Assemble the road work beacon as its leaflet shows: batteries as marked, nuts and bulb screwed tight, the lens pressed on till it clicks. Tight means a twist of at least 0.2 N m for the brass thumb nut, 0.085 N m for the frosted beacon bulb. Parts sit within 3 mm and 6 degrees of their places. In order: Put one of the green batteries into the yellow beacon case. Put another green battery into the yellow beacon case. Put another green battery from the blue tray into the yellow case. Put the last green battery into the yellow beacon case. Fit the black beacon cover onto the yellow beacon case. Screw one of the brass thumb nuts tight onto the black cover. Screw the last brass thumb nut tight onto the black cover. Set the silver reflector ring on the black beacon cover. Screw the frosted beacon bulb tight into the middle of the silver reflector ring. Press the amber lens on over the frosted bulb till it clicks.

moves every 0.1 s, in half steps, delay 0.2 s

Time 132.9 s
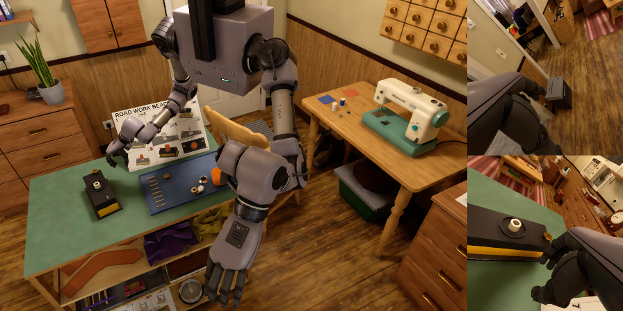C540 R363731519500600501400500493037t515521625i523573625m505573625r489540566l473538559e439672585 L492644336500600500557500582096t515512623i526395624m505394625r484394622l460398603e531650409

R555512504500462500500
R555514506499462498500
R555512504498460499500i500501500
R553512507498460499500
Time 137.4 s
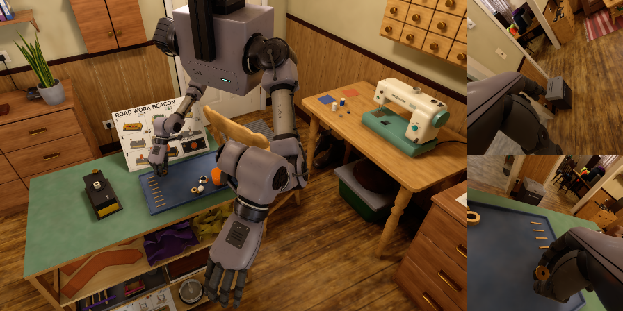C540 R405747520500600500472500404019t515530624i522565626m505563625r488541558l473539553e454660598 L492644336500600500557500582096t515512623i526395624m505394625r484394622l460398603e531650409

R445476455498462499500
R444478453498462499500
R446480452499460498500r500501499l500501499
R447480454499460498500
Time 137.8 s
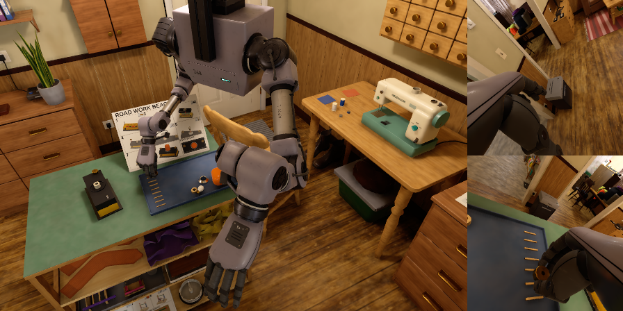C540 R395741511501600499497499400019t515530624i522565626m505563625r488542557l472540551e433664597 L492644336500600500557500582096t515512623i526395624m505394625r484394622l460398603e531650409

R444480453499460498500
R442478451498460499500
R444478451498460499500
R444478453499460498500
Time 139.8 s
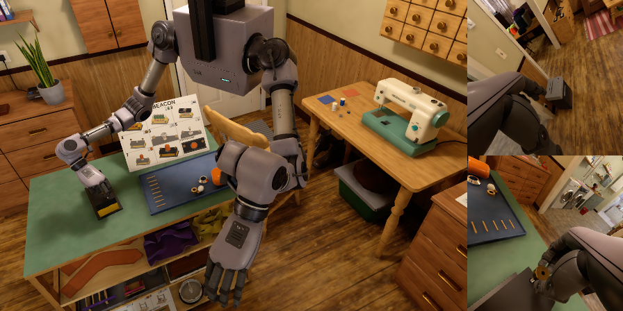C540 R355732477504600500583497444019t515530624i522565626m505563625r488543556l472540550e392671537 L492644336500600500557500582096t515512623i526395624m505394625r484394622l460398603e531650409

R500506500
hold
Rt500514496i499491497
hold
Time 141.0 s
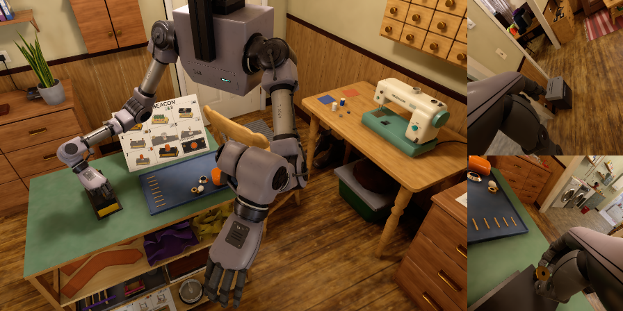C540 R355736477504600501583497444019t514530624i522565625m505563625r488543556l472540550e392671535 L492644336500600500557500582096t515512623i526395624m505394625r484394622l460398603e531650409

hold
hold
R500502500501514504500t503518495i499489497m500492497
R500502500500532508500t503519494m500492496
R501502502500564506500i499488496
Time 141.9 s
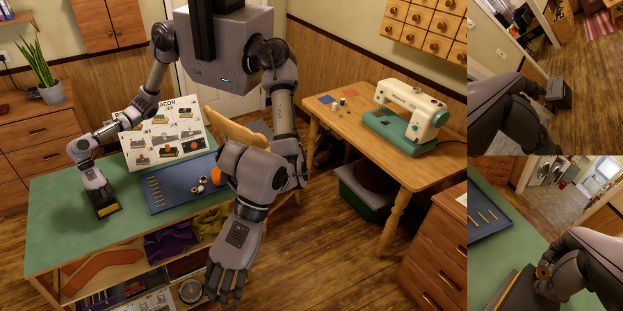C540 R355737477500600501545501411018t514530624i522565625m505562625r488543556l472540550e400675553 L492644336500600500557500582096t515512623i526395624m505394625r484394622l460398603e531650409

R501500498498612501500t503523492
R501500498499610502500
R501500498501610502500t504522493
R499500496501608502500t504521493i499488496m500492497
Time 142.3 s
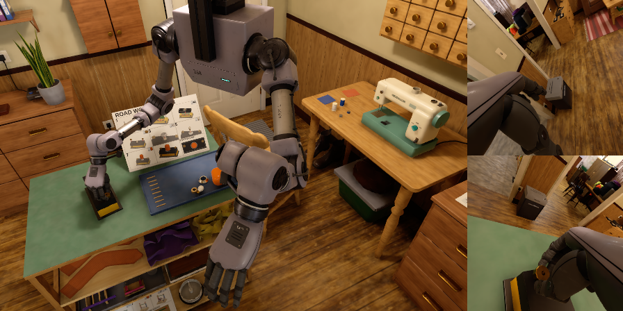C540 R355737477501600500468501405018t514530624i522565625m505562625r488543556l472540550e418680558 L492644336500600500557500582096t515512623i526395624m505394625r484394622l460398603e531650409

R499500496501612502500t504520494m500493497
R499500496501610502500t504519494i499489497
R499500496501612502500i499490497m500494497
R499500496503612503500
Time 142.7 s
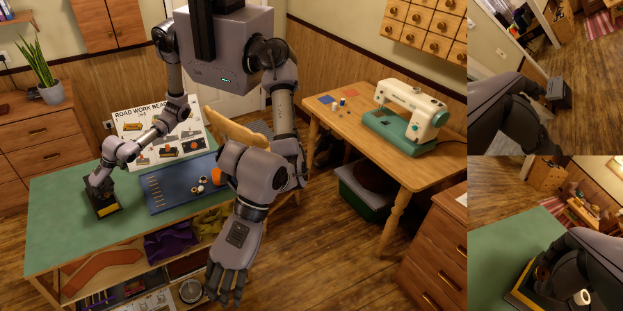C540 R355737477501600500411501454018t514530625i522564625m505562625r488543556l472540550e433684546 L492644336500600500557500582096t515512623i526395624m505394625r484394622l460398603e531650409

R499498496502610501500t503519494m500495498
R499498496502608501500
R497498497502610501500t504520494m500494498
R497498497502610501500
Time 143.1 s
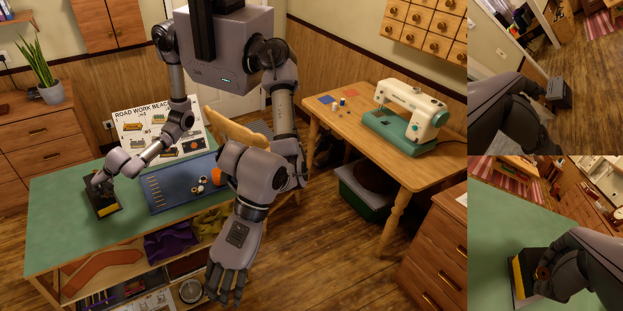C540 R356737477501600499405501532018t514529625i522564625m505562625r488543556l472540550e434683527 L492644336500600500557500582096t515512623i526395624m505394625r484394622l460398603e531650409

R498498499502604501500
R498498499502566499500
R498498499502528499500
R498498501500506500500
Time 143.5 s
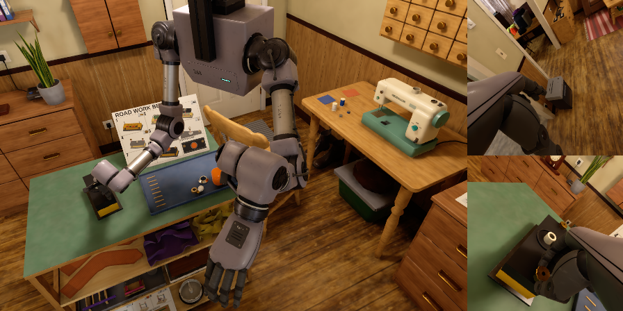C540 R356737477500600500451500587019t513529625i522564625m505562625r488543556l472540550e424678513 L492644336500600500557500582096t515512623i526395624m505394625r484394622l460398603e531650409

hold
hold
Rt504514496i499493498m500495498
R496498499500496500500t501505499i500497499m500498499
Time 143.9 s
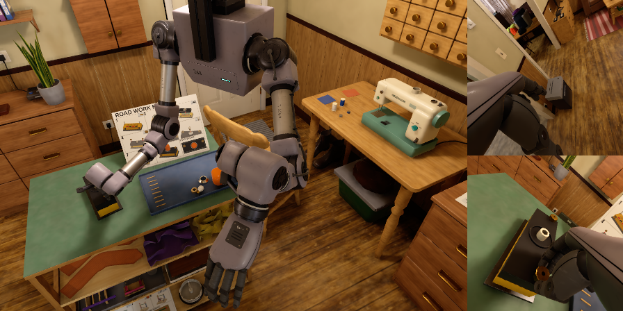C540 R356737477500600500455500589019t514529625i522564625m505562625r488543556l472540550e423678512 L492644336500600500557500582096t515512623i526395624m505394625r484394622l460398603e531650409

R496498499500490500500t500499500i500501500m500501500
R498498499500478500500
R498500499500446500500i500501500m500501500
R499500498500414500500t500500499i500501500m500501500
R502502501500396500500t500498500i500503500m500502500
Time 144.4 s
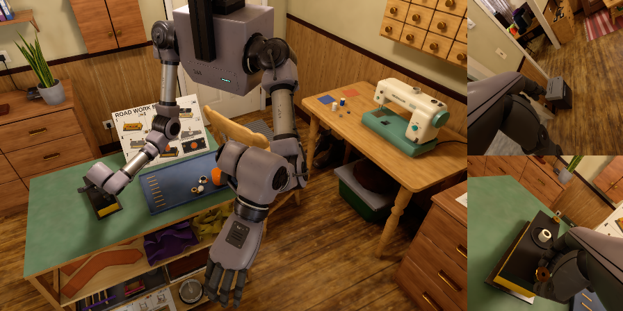C540 R355737477500600500445500584023t513527625i522566625m505564625r488543556l472540550e426679516 L492644336500600500557500582096t515512623i526395624m505394625r484394622l460398603e531650409

R502500501500394500500t500493499i501507500m500507499r500499503l500499503
R500500500499392502500t501492500i501508500m500510499r500499505l501498505
R500500500498390501500t501495500i500505500m500507500r500499506l501498506
R501500502498392501500t501499500i500501500m500502500r500499506l500499505
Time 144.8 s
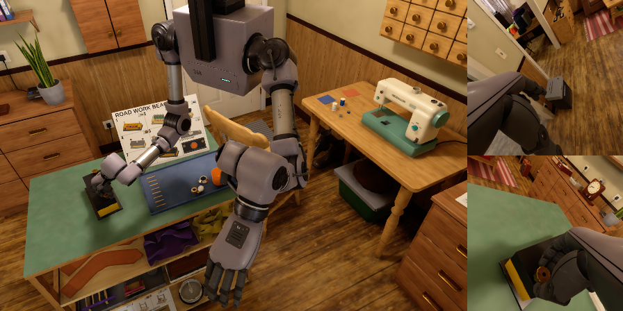C540 R355737477501600501403501526031t514523624i523570625m505569625r488542557l472540552e435684532 L492644336500600500557500582096t515512623i526395624m505394625r484394622l460398603e531650409

R499498502498392501500r500499505l500499504
R501500502498392501500m500499500
R500498500498392501500r500499502
R500498500498394499500
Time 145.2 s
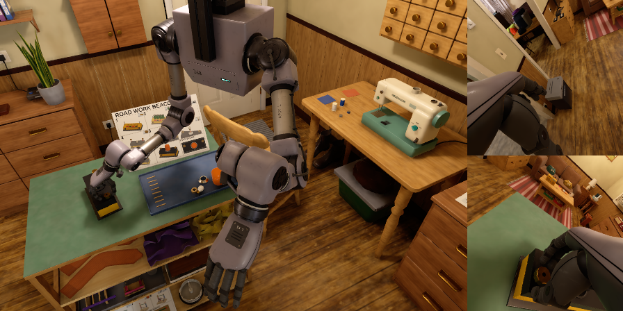C540 R356737477500600501413501450038t515520624i523573625m505573625r489541565l473538558e431683550 L492644336500600500557500582096t515512623i526395624m505394625r484394622l460398603e531650409

R500498500498390499500
R498500501499390498500
R500498500499390496500t500501500i500499500m500499500
R500498500499392496500t500503500
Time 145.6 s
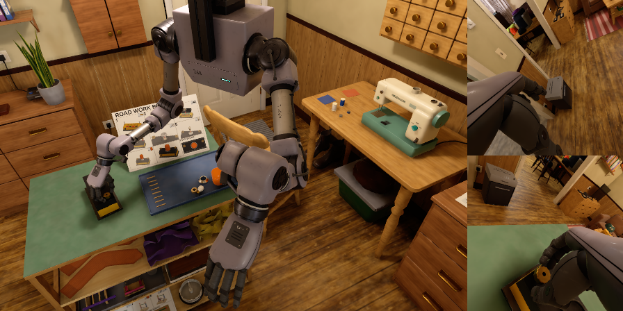C540 R356737477499600501471500404037t515520624i523573625m505573625r489540566l473537559e414679559 L492644336500600500557500582096t515512623i526395624m505394625r484394622l460398603e531650409

R498498501499392496500t501512498i500495499m500495499r500501498l500500499
R498498501499392496500t500501500i500499500m500499500r500501500l500500501
R499496498499392496500t501507499i500496500m500496500r500500499l500500499
R501498498501392498500t500495501i500501501m500501501r500499501l500500501
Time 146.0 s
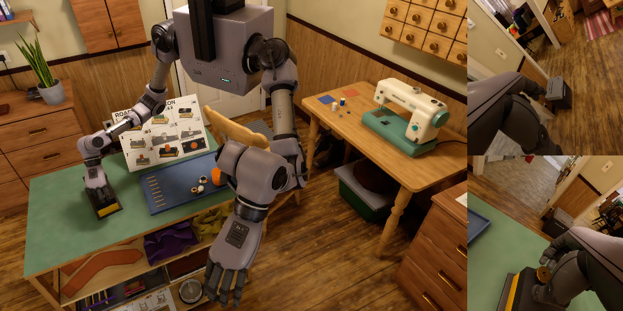C540 R355737477499600500547501412028t515527623i523570625m505570624r489540565l473537559e398674549 L492644336500600500557500582096t515512623i526395624m505394625r484394622l460398603e531650409

R501498498501400498500t500498501m500500501
R501496498501436498500t500501501i500498500m500497500r500500501
Ri499494500m500495500
R501500504t500505500m500495500
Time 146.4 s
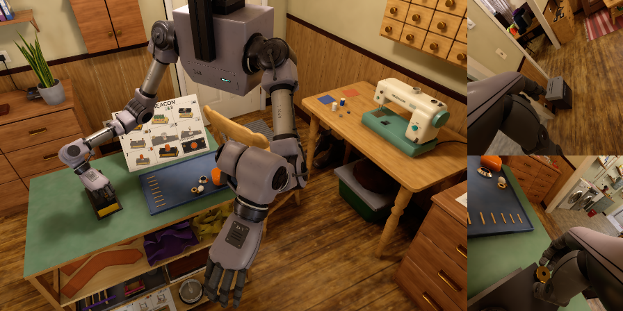C540 R355737477499600499593500464030t515525624i523570626m505570626r489540566l473537559e393671529 L492644336500600500557500582096t515512623i526395624m505394625r484394622l460398603e531650409

Rt500505500i500495500m500495500
Rt500505499i500497499m500498499
Rt501516495i499492497m500494497r500500497l500500498
Rt502525490i499488496m500490495
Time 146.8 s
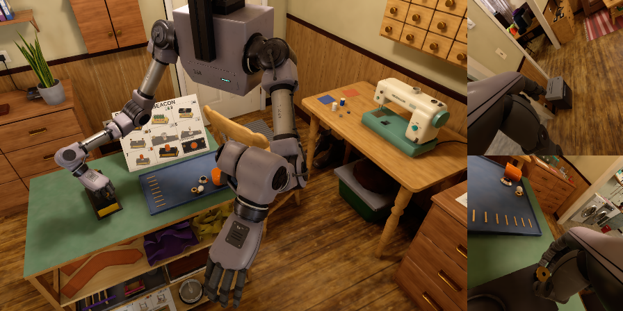C540 R355737477500600500595500468021t515528625i522565626m505564626r489540566l473537560e393671528 L492644336500600500557500582096t515512623i526395624m505394625r484394622l460398603e531650409

R500500500500504500500t503526490i499487496m500489495r500500497l500500497
R502500499500516500500t503527490i499486496m500487495r500500497
R502500499500552500500i499485495r500500497l500500498
R502500499500586500500r500500497l500500498
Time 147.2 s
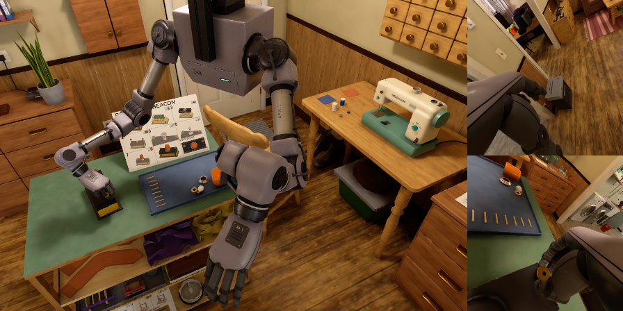C540 R355737477500600500593500464018t515531624i522564625m505563625r489540562l473537557e393671530 L492644336500600500557500582096t515512623i526395624m505394625r484394622l460398603e531650409

R500500500500604500500i499486495m500489495r500501497l500500498
R499500498498608501500t504526491i499487496l500500498
R499500498498608501500t504525491i499488496m500490496r500501497l500501498
R500500500498610501500
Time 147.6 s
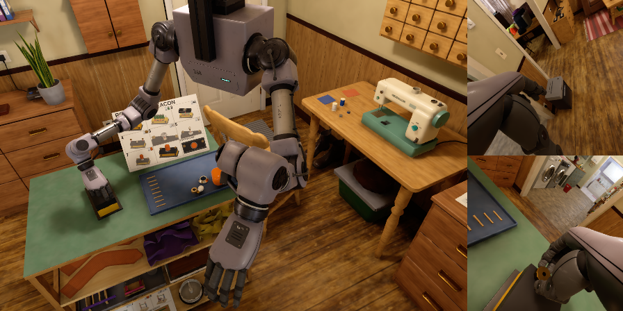C540 R356737477500600501550501414018t515530624i522564625m505563625r488541558l473537554e398674550 L492644336500600500557500582096t515512623i526395624m505394625r484394622l460398603e531650409

R499500498498608501500t503524491r500501498l500501498
R499500498499608502500t503523491i499488496m500491496
R499500498499606502500t503523492r500501499l500501499
R499500498501606502500l500501499
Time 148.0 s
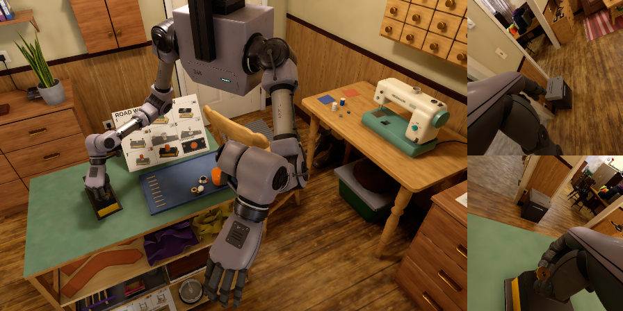C540 R356737477501600500474501403018t515530624i522564625m505563625r488542556l473539552e414679559 L492644336500600500557500582096t515512623i526395624m505394625r484394622l460398603e531650409

R499500498501608502500
R498500499503608503500
R498500499503608503500
R498500499502606501500
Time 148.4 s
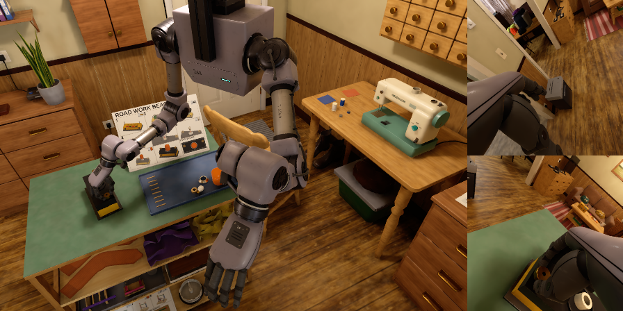C540 R356737477501600499414501449018t515530624i522564625m505563625r488543555l472540551e432684549 L492644336500600500557500582096t515512623i526395624m505394625r484394622l460398603e531650409

R498500499502608501500
R498500499504610501500
R498500501504608501500t504524491l500501500
R498500501504608499500
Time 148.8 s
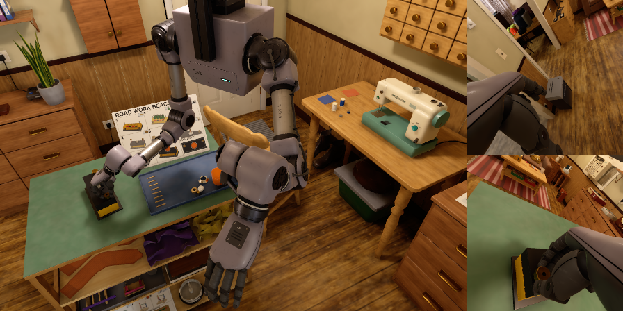C540 R356737477500600499403501524018t515530624i522564625m505563624r488543555l472540551e435683531 L492644336500600500557500582096t515512623i526395624m505394625r484394622l460398603e531650409

R498500501504608499500
R498498501504600499500t504526490i499488496m500490496
R498498501504564499500
Ri499487496
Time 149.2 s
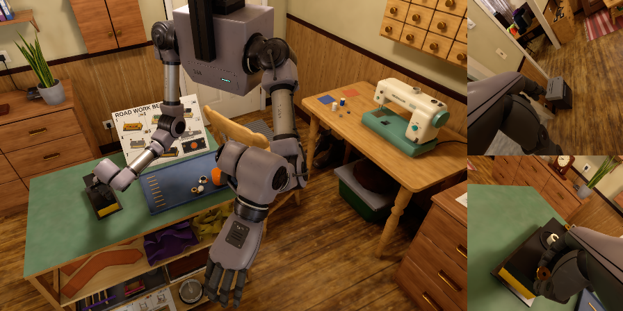C540 R355737477499600499445501584018t515530624i522564625m505563624r488543555l472540551e426679515 L492644336500600500557500582096t515512623i526395624m505394625r484394622l460398603e531650409

R501498502502506499500m500489496
hold
hold
R499500502501498498500t503519494i499490497m500492497
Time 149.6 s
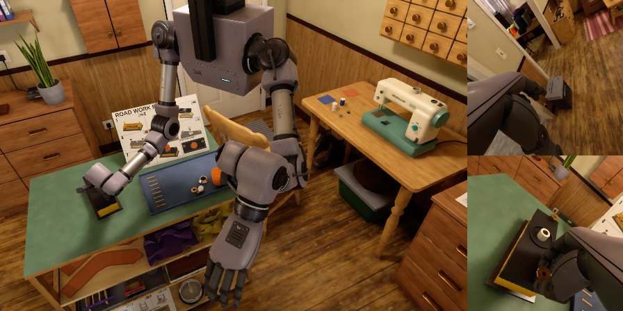C540 R355737477499600499456500590018t515530624i522564625m505563625r488543555l472540551e423678512 L492644336500600500557500582096t515512623i526395624m505394625r484394622l460398603e531650409

R498500501501496498500t501507498i500497499m500497499
R498500501500490500500t499500500i500501500m500501500
R500500500500478500500t499500500
R500500500500446500500t500500499i500501500m500501500
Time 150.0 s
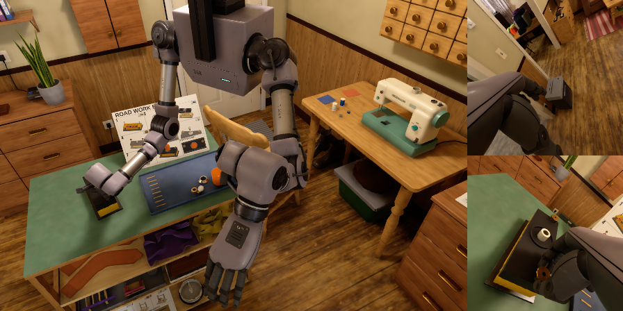C540 R355737477500600500453500588020t515529624i522565625m505564625r488543555l472540551e424678513 L492644336500600500557500582096t515512623i526395624m505394625r484394622l460398603e531650409

R500500500500414500500i500501500m500501500
R502502501500396500500t500498500i500503500m500503500
R501500502500394500500t500494500i501506500m500507500r500499503l500499502
R501500502498392501500t500492500i501507500m500507500r500498506l500499504
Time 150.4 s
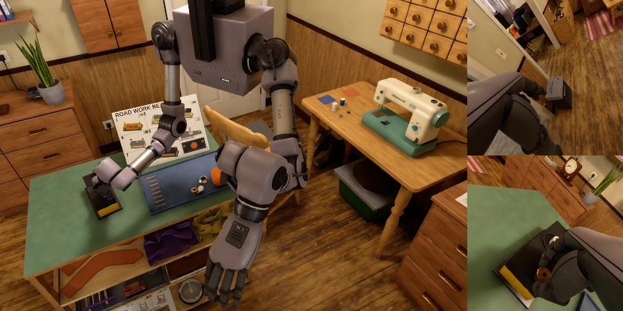C540 R355737477501600500415500552024t515527624i522566625m505566625r488543555l472540551e432682523 L492644336500600500557500582096t515512623i526395624m505394625r484394622l460398603e531650409

R501500502498392501500t500494500r500497507l500499504
R501500502498394501500t500498500i500502500r500499506l500499505
R500498500498394501500r500500504
R500498500498392501500r500500503l500499503
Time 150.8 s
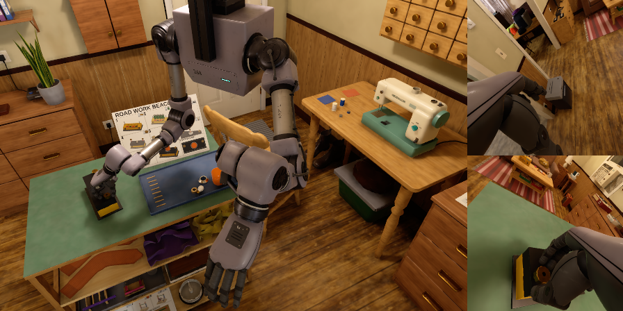C540 R356737477501600501402501478038t515520624i523573625m505573625r489540563l473539556e435684541 L492644336500600500557500582096t515512623i526395624m505394625r484394622l460398603e531650409

R500500500498394499500r500500502l500499502
R498500501498392499500
R498498501498390499500
R500498500498394499500
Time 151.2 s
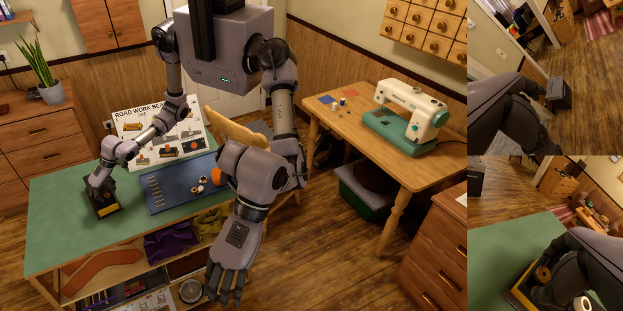C540 R356737477499600501446501416037t515520624i523573625m505573625r489540566l473538559e423682556 L492644336500600500557500582096t515512623i526395624m505394625r484394622l460398603e531650409

R500498500499394496500t500501500i500498500m500498500
R500498500499390496500t500502500i500499500m500499500
R498498499499392496500t500511498i500495499m500495498r500500498l500500499
R500498500499392496500t500502500i500499500m500499500r500500501l500500501
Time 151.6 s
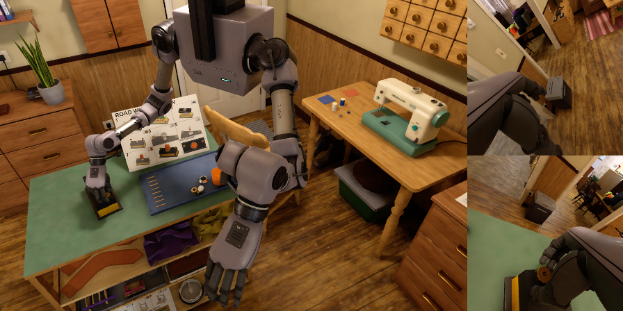C540 R356737477499600501520501402035t515521624i523572625m505572625r489540566l473538559e405676557 L492644336500600500557500582096t515512623i526395624m505394625r484394622l460398603e531650409

R500498500499394496500t500505499i500496499m500496499r500500499l500500499
R499498498499392498500t500496501i500501500m500501501r500500501l500500501
R499496498501398498500t500498501i500500501m500500501
R501496498501434498500t500501501i500497501m500497501
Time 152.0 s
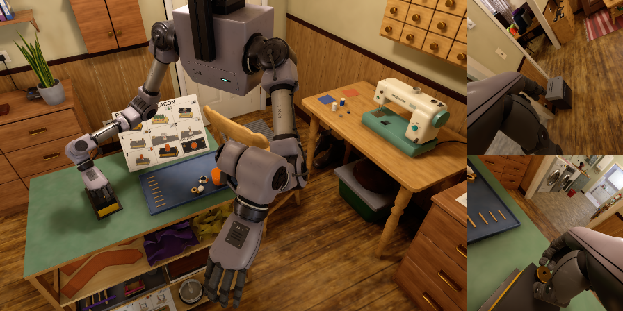C540 R355737477499600499582501442027t515526623i522569625m505569624r489540565l473538559e394673538 L492644336500600500557500582096t515512623i526395624m505394625r484394622l460398603e531650409

Rt500504500m500495500
Rt500505500i499494500m500495500
R502500499502500499500t500504500i499495500m500495500
Rt499500500i500499500m500499500
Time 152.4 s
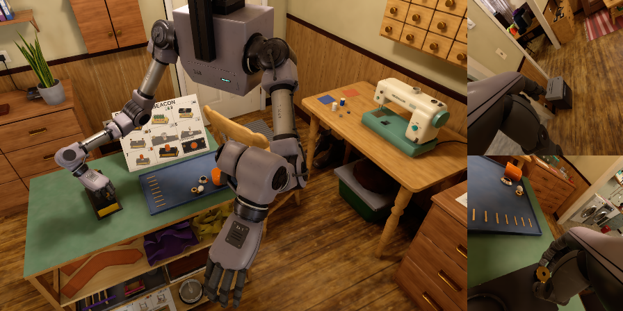C540 R355737477500600499595500468023t515528624i522566626m505566625r489540566l473538560e393671529 L492644336500600500557500582096t515512623i526395624m505394625r484394622l460398603e531650409

Rt501511497i500495498m500495498r500500499l500500498
Rt502522493i499490497m500491496r500500497
R499500498500506500500t503528489i499486495m500487494l500500497
R499498498500516500500r500500497
R500500500500550500500t502527490i499485495m500487494r500500497l500500498
